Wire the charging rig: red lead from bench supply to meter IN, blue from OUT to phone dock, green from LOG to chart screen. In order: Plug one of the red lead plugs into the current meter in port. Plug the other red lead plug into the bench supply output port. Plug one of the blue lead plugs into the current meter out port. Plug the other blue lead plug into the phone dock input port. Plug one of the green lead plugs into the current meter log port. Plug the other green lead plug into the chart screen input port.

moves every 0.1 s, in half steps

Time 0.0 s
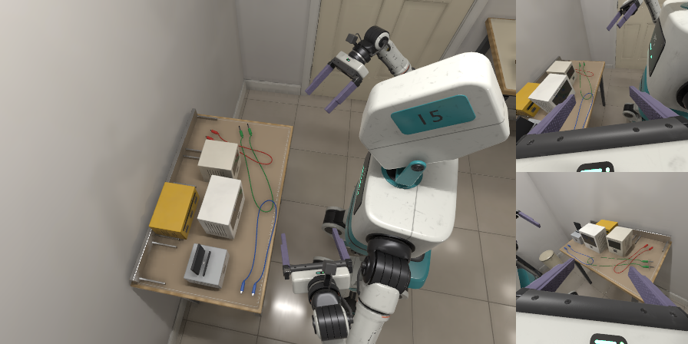C562 R540714430431553451463533587128e635735467 L525715314495555584600496509128e544744224

hold
R500494500 L500494500
R500480500e500480500 L500480500e500480500
R500464500e500464498 L500464500e502466502
R500456500e500456500 L500454500e500456500
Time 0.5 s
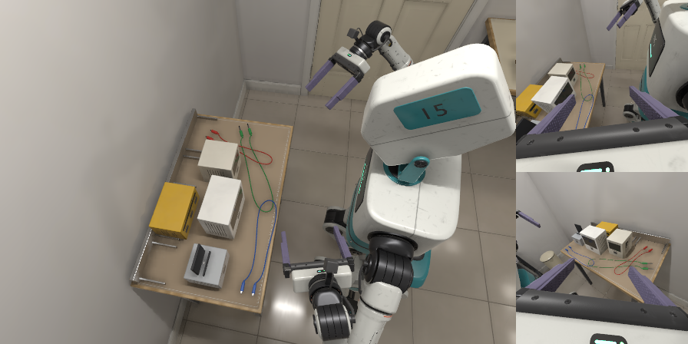C562 R540709430431553451463533587128e635731467 L526709314495555584600496509128e543739224

R500454500e498454502 L500454500e498452498
R500456500e500456502 L500456500e500456498
R500468500e502466496 L500468500e504470504
R500486500 L500486500
hold
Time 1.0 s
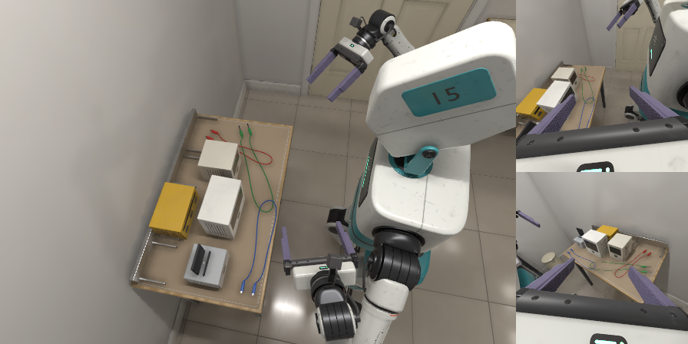C562 R540700430431553451463533587128e636721467 L526701314495555584600496509128e544730224

hold
hold
hold
hold
B500500505
B500500516
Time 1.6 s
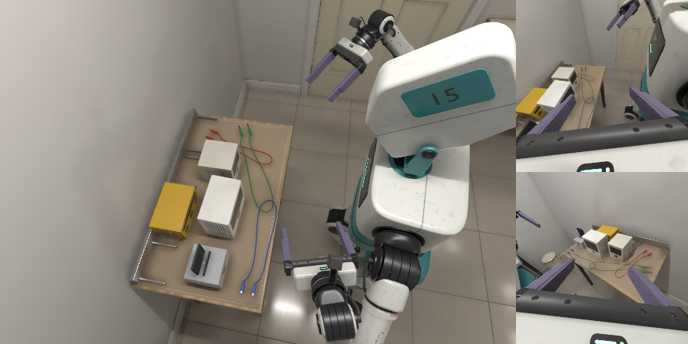C562 R539701429432553450462533587128e635721467 L526701313494555583599496510128e544730223

B500500528
B500500540
R498500498 B500500550
L500500498 B500500559
B500500565
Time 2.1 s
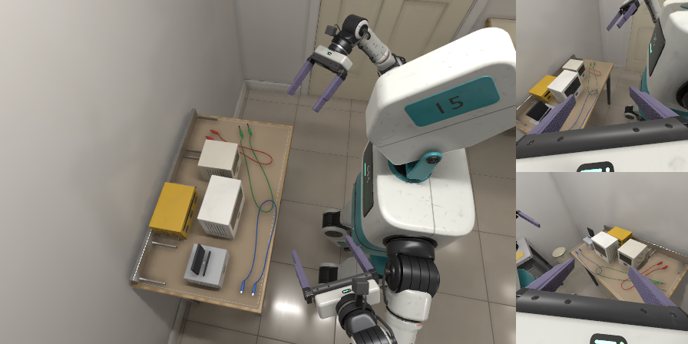C562 R523701416442553438447533578128e614721471 L532701300479555581596496528128e564730216

B500500571
B500500575
B500500576
B500500575
B500500573
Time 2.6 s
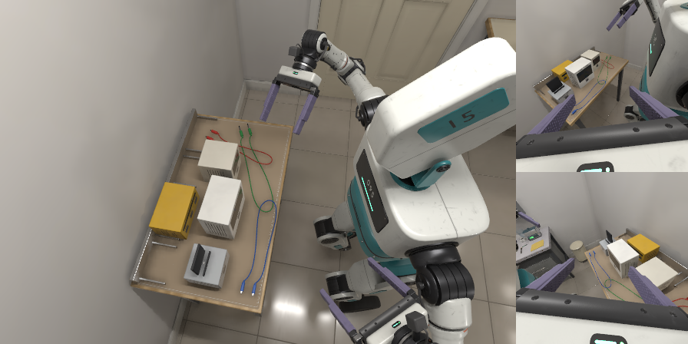C562 R505701391462553425427533560128e576721470 L546701282457555572584496554128e600730211

B500500568
B500500562
B500500554
B500500544
B500500533
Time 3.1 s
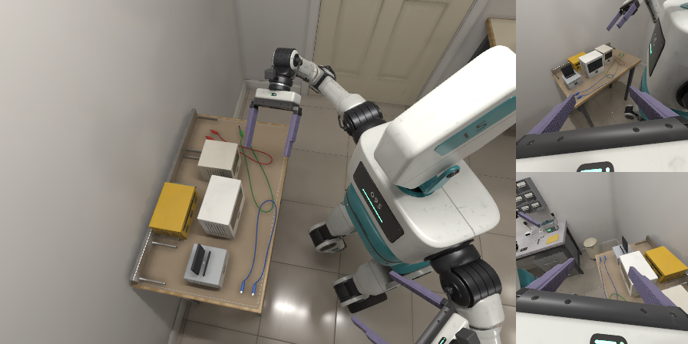C562 R496701370478553418416533544128e548721461 L559701272443555561571496570128e628730214

B500500522
B500500510
R502498502 L498500502
hold
R500500502
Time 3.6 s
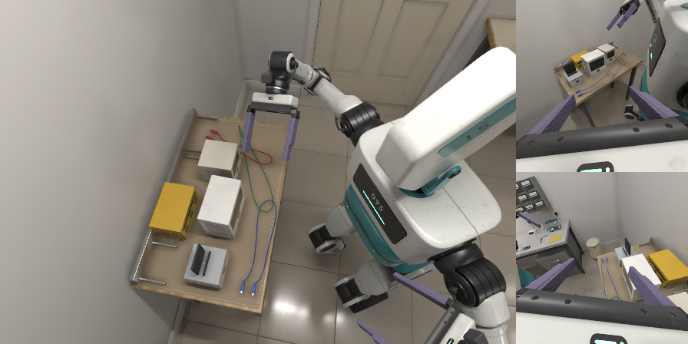C562 R496700368480553418415533541128e543721459 L561701271441555560569496572128e634730215

hold
hold
R486518496502498504500
R468536492504494508500
R448556491506490512500
R436572489506488514500
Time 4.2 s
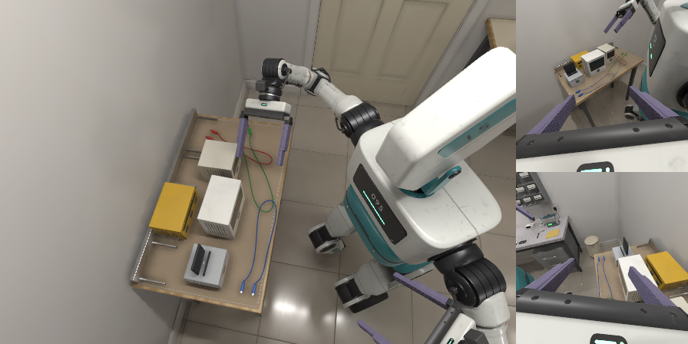C562 R489708366481554418412527538128e543721459 L561701271441555560569496572128e634730215

R430578487506488516500
R428578485508488518500
R428578485508490518500
R428578485506490518500
R432576487504488518500
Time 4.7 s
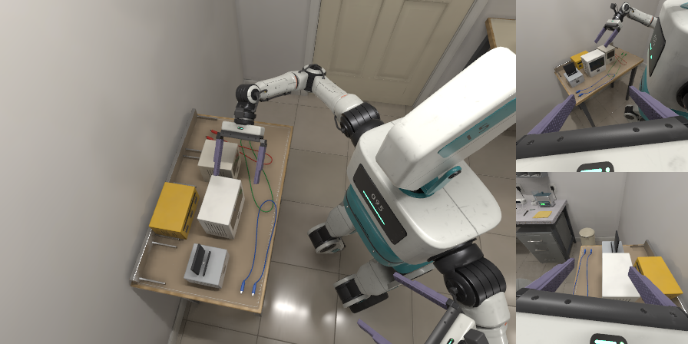C562 R470729362483557420405511528128e538716459 L561701271441555560569496572128e634730215

R436570489504490516500
R448554491504494514500
R460538495502496510500e476500488
R478520496500498506500
hold
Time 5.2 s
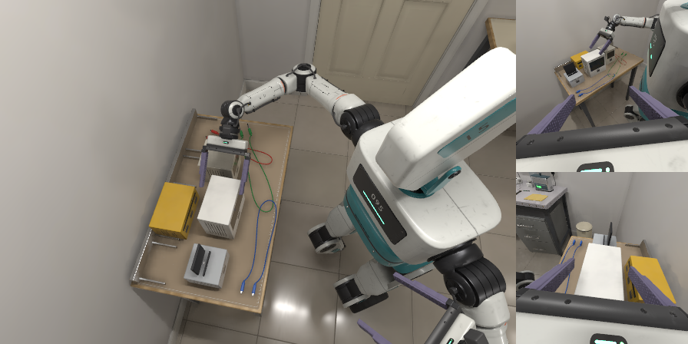C562 R458743360483557420402500521128e531714457 L561701271441555560569496572128e634730215

hold
hold
R498514494
R496528490
R494536486
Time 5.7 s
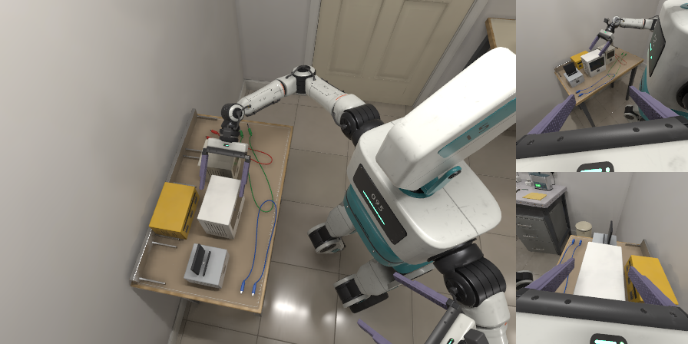C562 R457746359482557420402500521128e531715456 L561701271441555560569496572128e634730215

R494540484502502500500
R494536486
R496528490
R498516494
hold
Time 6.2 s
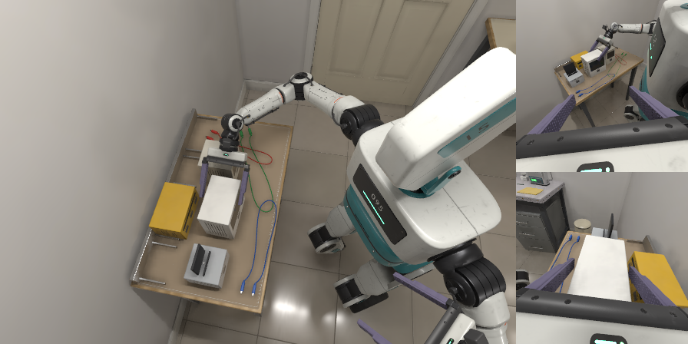C562 R456754356482558420402500522128e529721453 L561701271441555560569496572128e634730215

hold
R500500500500500500468
hold
hold
hold
hold
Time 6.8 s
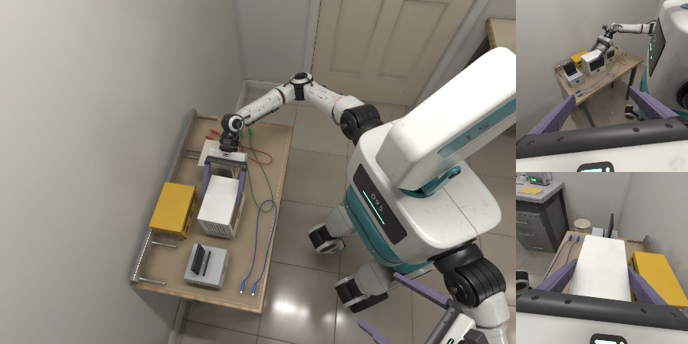C562 R456754355482558420403500522110e529721453 L561701271441555560569496572128e634730215

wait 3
R506498500
R512496498
R524496494500498500500
R536498491500496498500
R546498487
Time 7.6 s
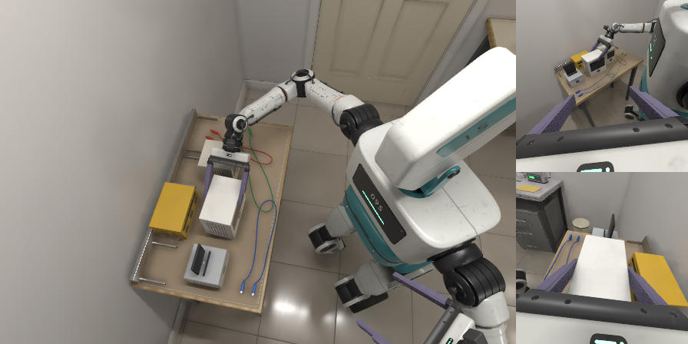C562 R459753355480558421403497523110e531718455 L560701271441555560569496572128e633730215

R548500485498494494500
R542500487
R534502491498494496500
R524502494
hold
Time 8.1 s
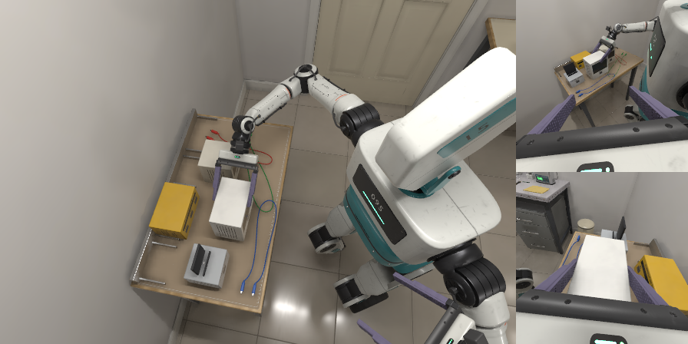C562 R466754353482558420402497520110e534715457 L561701271441555560569496572128e634730215

hold
R516502496498498492500
R518502494498498490500
R520502494498498490500
R520502494
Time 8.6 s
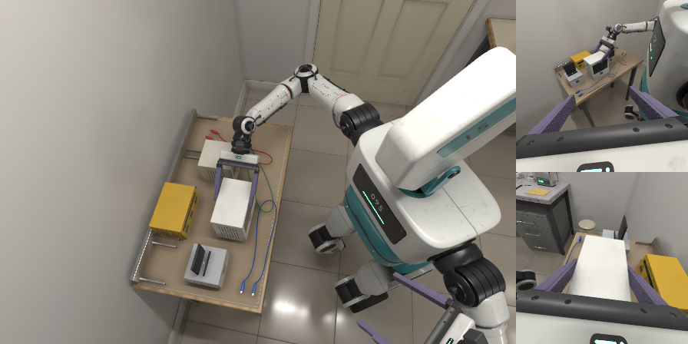C562 R467754353483558420402500521110e534715458 L561701271441555560569496572128e634730215

R514500496500498494500
R512500496500496494510
R506500498500496498500
R500498498500496500518
R496498500
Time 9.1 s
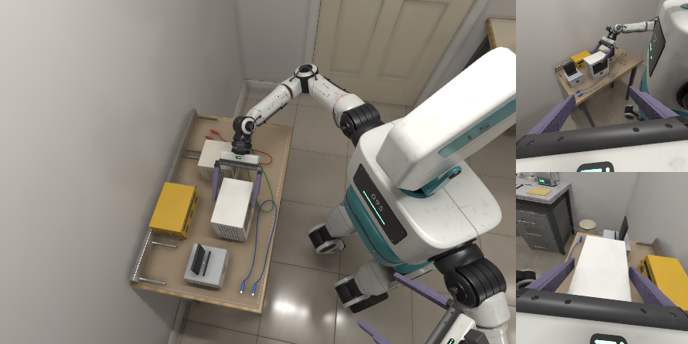C562 R467754352484558420402499520128e534715457 L561701271441555560569496572128e634730215

hold
hold
R500500500500500500500
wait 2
R500482504500502498500
R500464510500504496500
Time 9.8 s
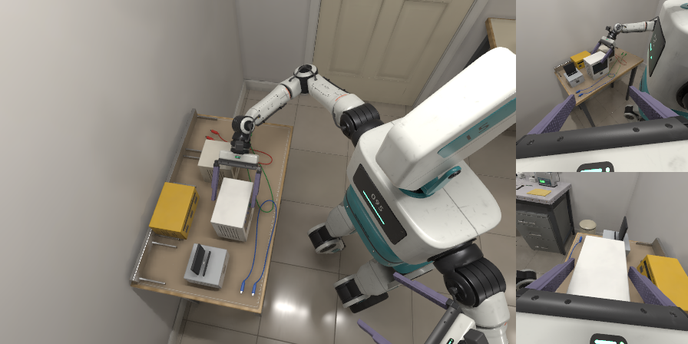C562 R467752353484558420402500520128e534715458 L561701271441555560569496572128e634730215

R498456516500504496500
R496454522502506496500
R495448536508512494500e512474512
R493444554514518494500
R495456570518522494500
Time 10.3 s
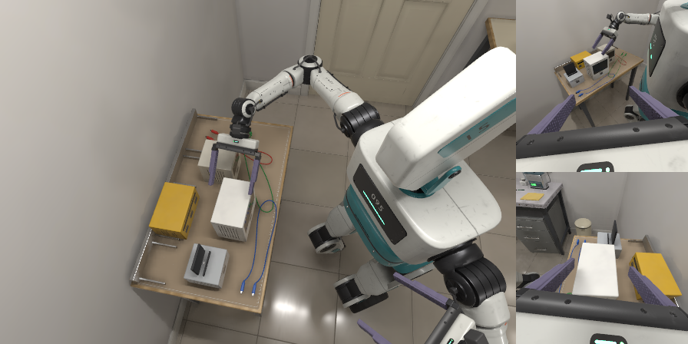C562 R466739362479563425405503530128e536708461 L561701271441555560569496572128e634730215

R495472580520526494500
R493482584518530494500
R491488586516534494460
R491494586512536494460
R493498586508536496460
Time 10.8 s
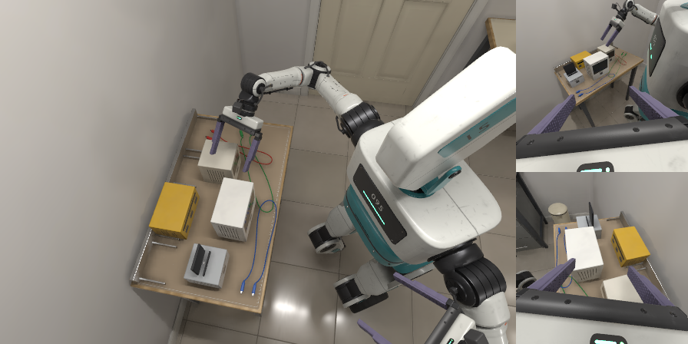C562 R464733385464574444417502556113e544717461 L561701271441555560569496572128e634730215

R495502584504536498460
R495502582500536500460
R495504580498536500460e542536493
R495506578496536502460
R493506574496536504469
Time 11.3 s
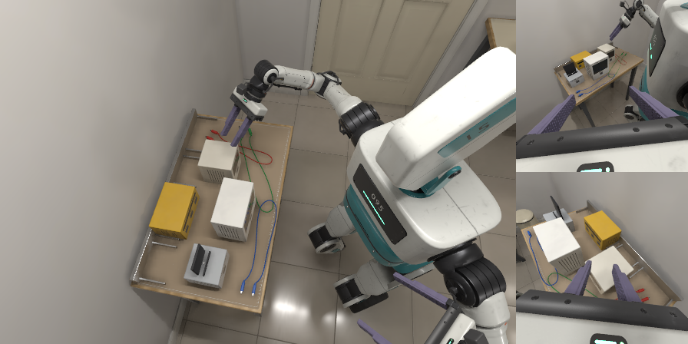C562 R463734407447574458441503581042e555728459 L561701271441555560569496572128e634730215

R489506572496536504500
R483508568494536504500
R477512564494536504500
R473518558494536502500
R467522555496536502500
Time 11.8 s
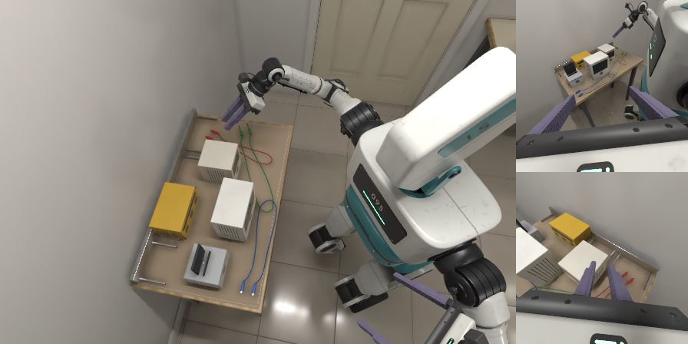C562 R458737425433570475471507596029e562734455 L561701271441555560569496572128e634730215

R463532549498536498500
R463542543498536494500
R463550537500532488500
R464556533502530482500
R468560526502528476500
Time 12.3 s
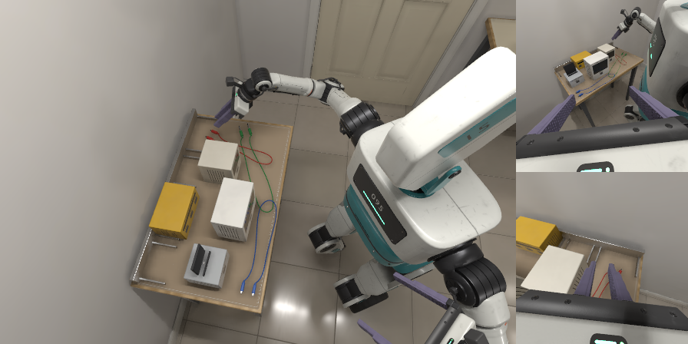C562 R447749436435576496503509600029e556732457 L561701271441555560569496572128e634730215

R472558520500524472500
R476554514500520470500
R478552510500516470500e438430513
R482546508498514472500
R484542508496514474500e442432501
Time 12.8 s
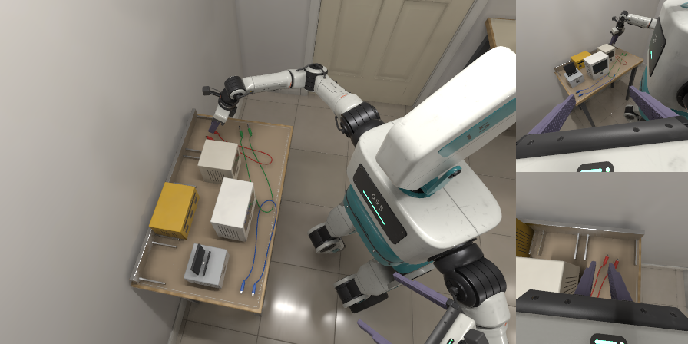C562 R441764440458591505524505597029e539715460 L561701271441555560569496572128e634730215

R488538510496512476500e448458491
R488532512498512480500e454498479
R488532508498512484500e458532469
R488536504496512482500e455544459
R484546506494514480500e447540451
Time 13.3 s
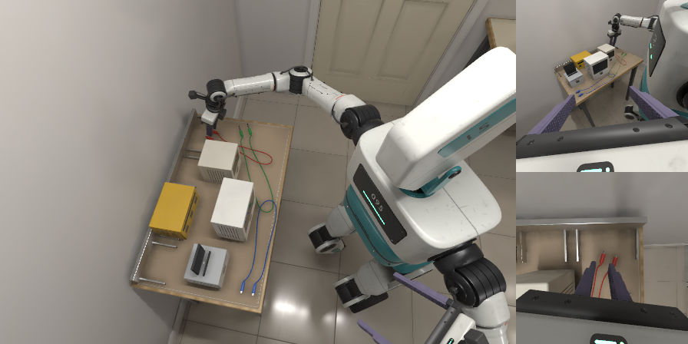C562 R438774443478597506536502593029e526715453 L561701271441555560569496572128e634730215

R482550506496518478500
R484542506496516482500
R488528502498510490500
R496514502500506496500
hold
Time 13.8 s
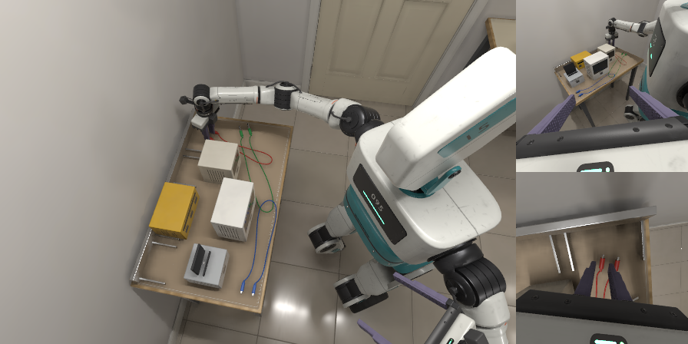C562 R434783444493600504547500588029e514720442 L561701271441555560569496572128e634730215

hold
hold
R498502500
R496506500
R494510500
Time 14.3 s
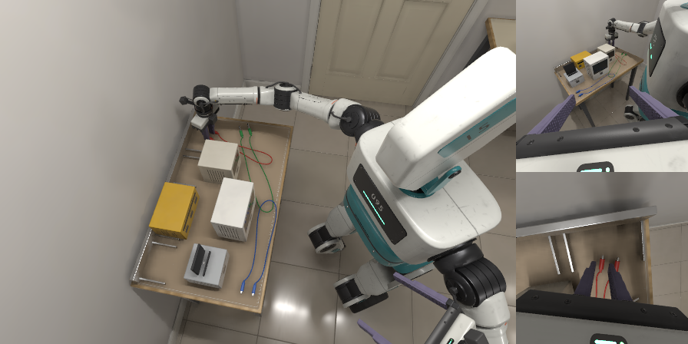C562 R434784444492600504547500588029e514720441 L561701271441555560569496572128e634730215

R496510502
R498510502
R500510500
R500510500
R500510500
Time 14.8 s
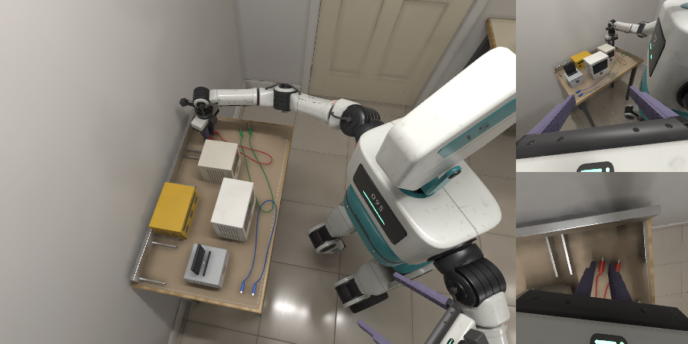C562 R433787445492600504547500588029e514721440 L561701271441555560569496572128e634730215

R500510500
R500510500
R500510500
R500510500
R500510500
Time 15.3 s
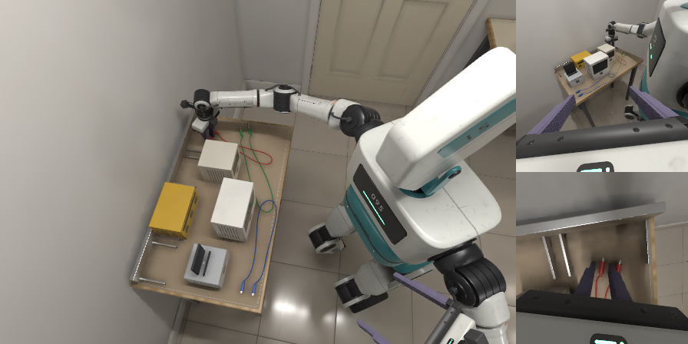C562 R433790445492600504547500588029e514722440 L561701271441555560569496572128e634730215

R500506500
R500504500
R500504500500500500471
R500500500
hold
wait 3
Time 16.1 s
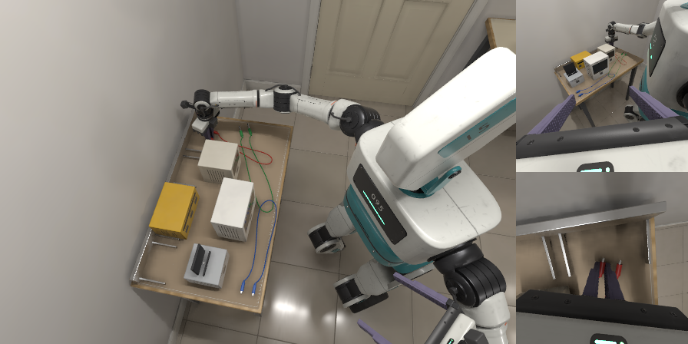C562 R433790444492600504547500588012e514722440 L561701271441555560569496572128e634730215

hold
R500492500
R500480500
R500470500
R500468500
R500480500
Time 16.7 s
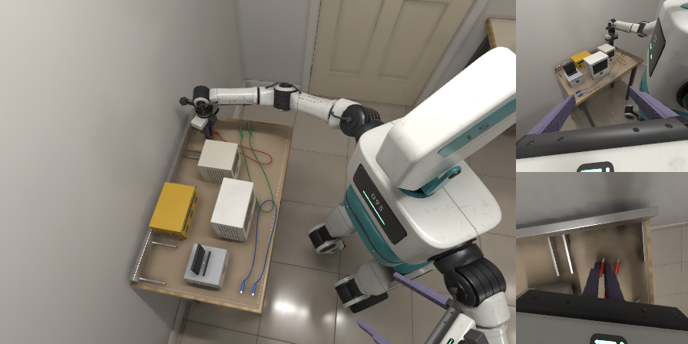C562 R434784445492600504547500588011e514720441 L561701271441555560569496572128e634730215

hold
hold
R512482494502498498500
R528464486506498496500
R550448477510498496500
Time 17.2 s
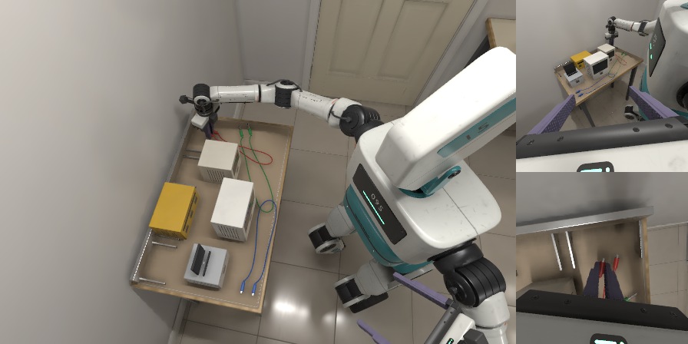C562 R436779443493600507546497588011e516719443 L561701271441555560569496572128e634730215

R566438473510496494500
R578434471510494492500
R580434469512496492500
R581438465512496492500e524450532
R581440461510494490500e520440528
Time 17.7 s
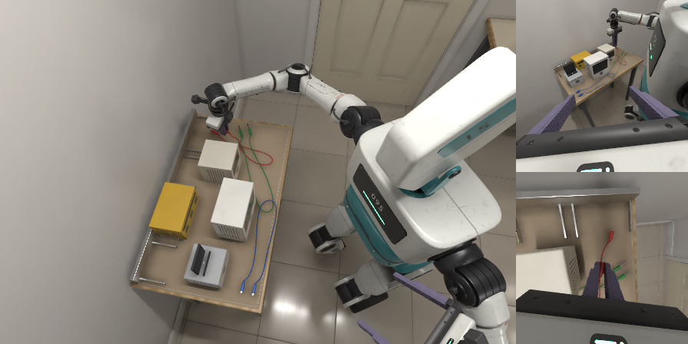C562 R456762435496598518542485589011e525708455 L561701271441555560569496572128e634730215

R579444455510494492500e512448518
R569448447508494494500e502474506
R547462445506496494500e484504490
R523476446504496496500e470510480
R511484446e468494480
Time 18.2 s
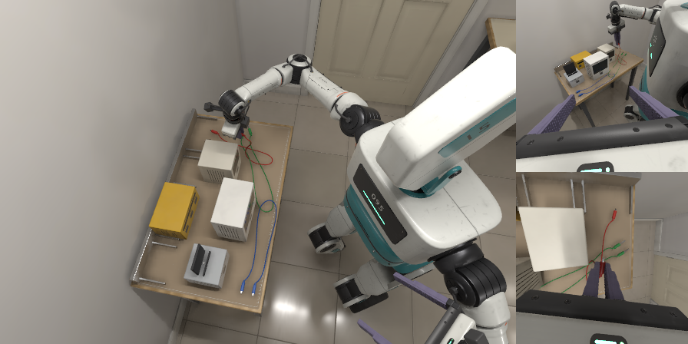C562 R471750421500597526537476590011e524702455 L561701271441555560569496572128e634730215

R503488440500496498500e464488477
R491492430498496500500e456486469
R479496424498494500500e449490461
R463498419496494502500e443498449
R447502415494494504500e443498443
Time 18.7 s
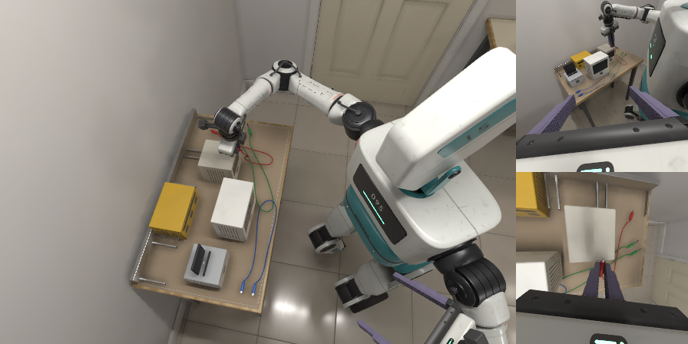C562 R467748402498597525532477592011e511700445 L561701271441555560569496572128e633730215

R435506415492494504500e445486439
R429508419490494506500e453478443
R427514423488494506500e461490445
R431522423486492506500e467502446
R439532419484492506500
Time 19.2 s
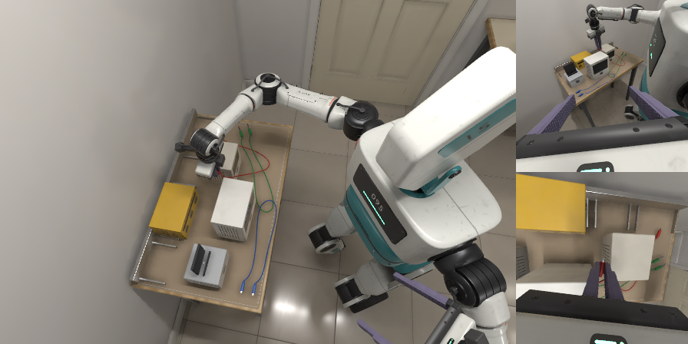C562 R449751380494598516528486595011e498697428 L561701271441555560569496572128e633730215

R445540413480492506500
R455550409478494504500
R465558409476494504500
R473564412474492504500
R475568416472492504500
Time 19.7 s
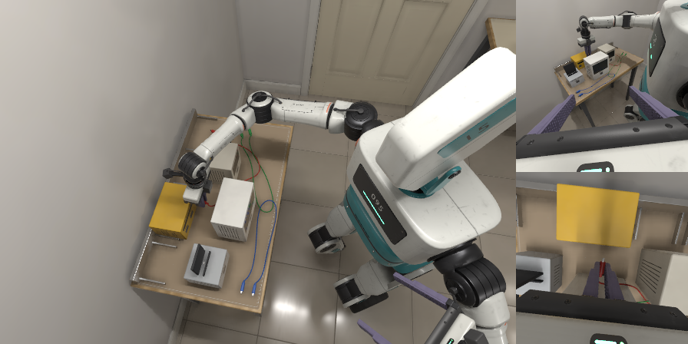C562 R438765355491600497521505598011e493704415 L561701271441555560569496572128e633730215

R475570422474494504500
R473570430476496506500
R477558446480498506500
R483540464486498506500
R490520482492500504500
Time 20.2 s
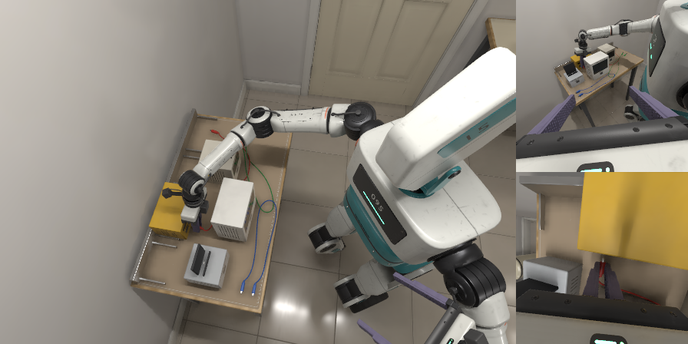C562 R432781339487597478517524596011e493713407 L561701271441555560569496572128e633730215

R498508494
hold
hold
R500500500
R496500500
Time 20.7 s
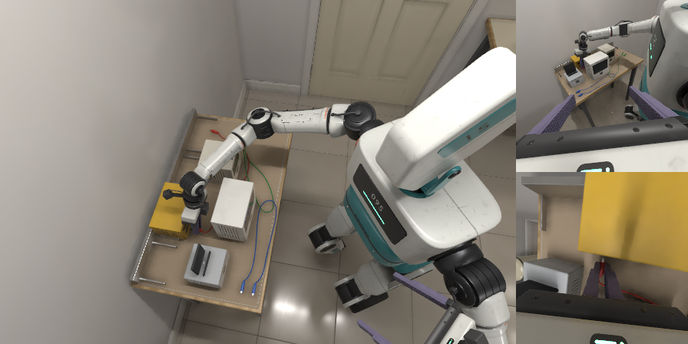C562 R431782338487596476517526595011e493714408 L561701271441555560569496572128e633730215

R492500500
R490500500
R490498500500498500500
R488498500
R488500500
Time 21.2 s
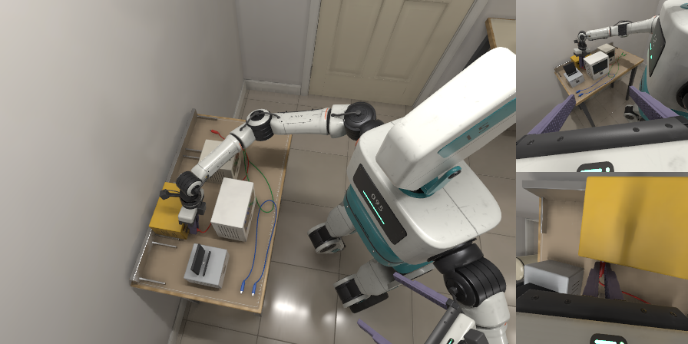C562 R429782338487596476516526595011e492713405 L561701271441555560569496572128e633730215

R488500502
R488500502
R486500504
R484500504
R482500506500502504500
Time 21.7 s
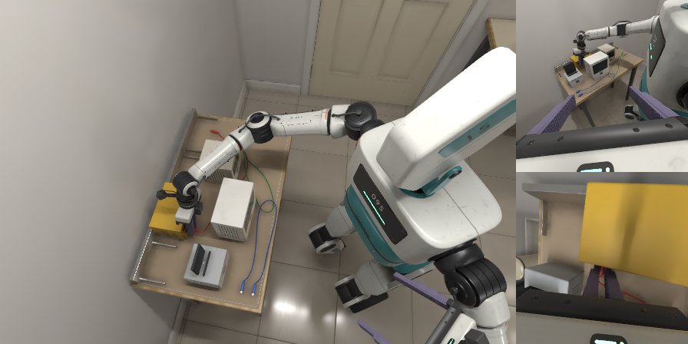C562 R427782338489596476516526595011e492713403 L561701271441555560569496572128e633730215

R480500506
R480500506500502506500
R476500506
R478500506
R478498508500502506500
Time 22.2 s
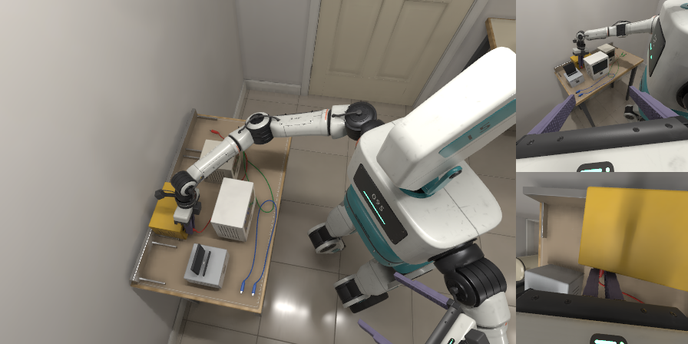C562 R425782338488596476516526595011e492713402 L561701271441555560569496572128e633730215

hold
hold
R488498506
R498498504
R500498502
hold
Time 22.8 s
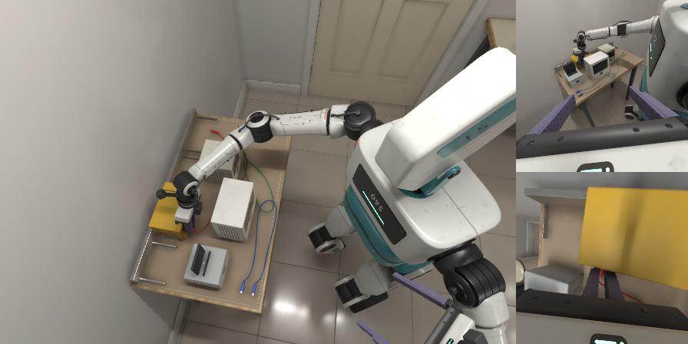C562 R425782338486596476516526595011e492713404 L561701271441555560569496572128e633730215

R500498504
hold
hold
R500500500
hold
hold
hold
R500500500500500500517
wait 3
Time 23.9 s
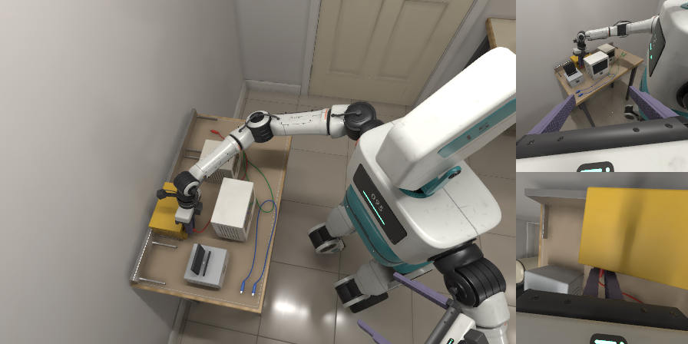C562 R425782338485596476516526595018e492713404 L561701271441555560569496572128e633730215

hold
hold
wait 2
R504494504
R510484510502502500500
R516470516
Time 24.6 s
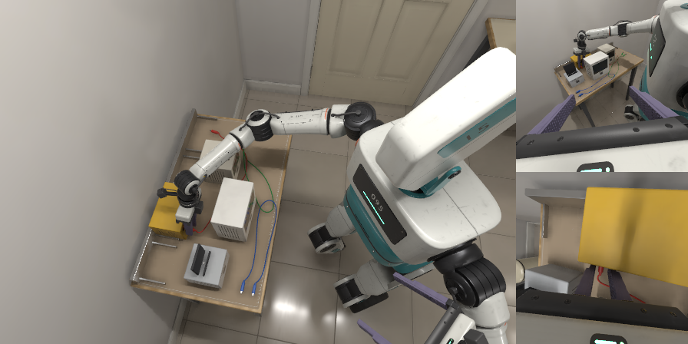C562 R426780339485596477517526595028e492713406 L561701271441555560569496572128e633730215

R522460524502502502500
R525452538504502502500
R527442552506504502500
R525436564508504504500
R519434576508506506500
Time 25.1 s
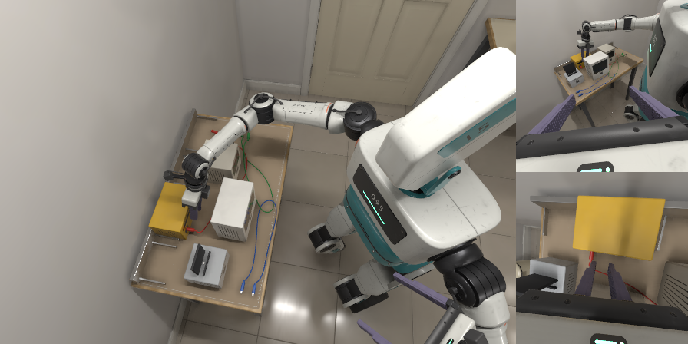C562 R432768349481596481519523596028e495707420 L561701271441555560569496572128e633730215

R511438584508506506500
R503442590510506506500
R497448596510506508500
R491454598510506510500
R488464602512508510500
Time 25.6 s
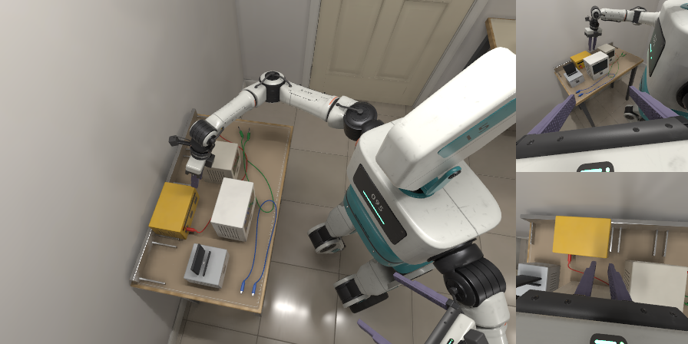C562 R433751376472595491523516596028e503700436 L561701271441555560569496572128e633730215

R486474604512508508500
R486484604510506510500
R486494606510506512500
R490506608510508512500
R492518606510508510500
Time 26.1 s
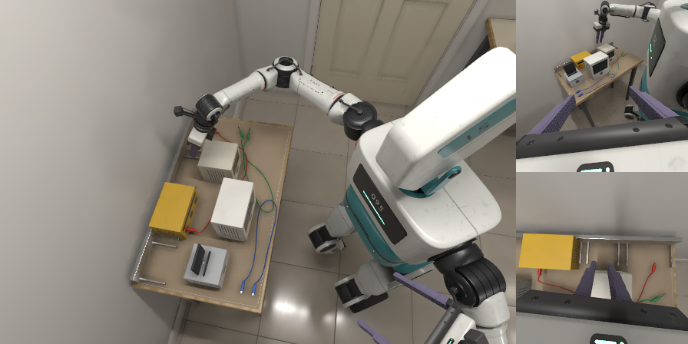C562 R430748405462592503528509595028e514697449 L561701271441555560569496572128e633730215

R494528602508506510500
R497538598508506510500
R505546596508506510500
R511554590508506510500
R517560586508508510500
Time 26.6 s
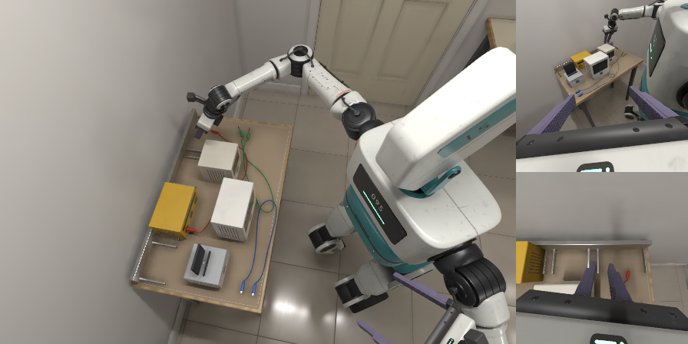C562 R430759432454588512533504594028e528694458 L561701271441555560569496572128e633730215

R523566578508506508500
R525570570508506508500
R527572564508506508500
R527566554506504506500
R523550538504502504500
